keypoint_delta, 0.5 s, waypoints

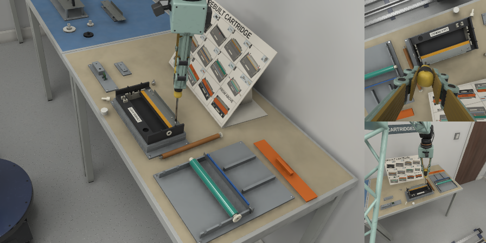R 45 594 861, 0 100 0, -6 0 100, 30. Base. Camera 818, 6 66 75, 100 -8 0

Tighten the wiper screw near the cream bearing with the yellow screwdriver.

R501496500524500520475500481 B500499500
